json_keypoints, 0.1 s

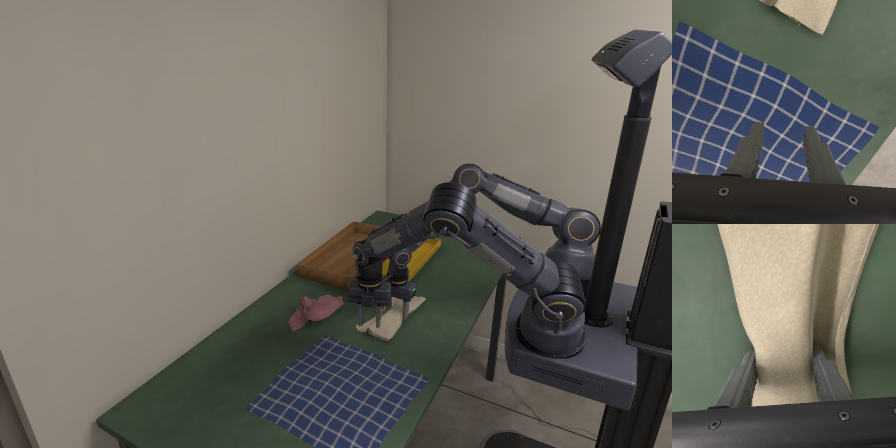R 531 21 16, 0 0 -100, 100 -3 0, 48. L 509 263 141, 0 0 -100, -95 -32 0, 37. Base. Camera 7 1233 922, 48 -78 -40, -86 -51 -4
{"right": {"points": [531.0, 21.2, 136.2, 497.1, 21.9, 16.2, 564.6, 20.1, 16.1]}, "left": {"points": [508.2, 262.8, 261.2, 481.8, 253.5, 141.1, 535.6, 271.7, 141.3]}, "base": [0.0, 0.0, 0.000]}

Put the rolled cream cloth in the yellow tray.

{"right": {"points": [530.8, 21.9, 135.8, 502.1, 22.5, 15.9, 558.7, 21.0, 15.7]}, "left": {"points": [508.2, 262.8, 261.3, 481.8, 253.5, 141.2, 535.6, 271.7, 141.4]}, "base": [-0.2, 0.0, 0.000]}
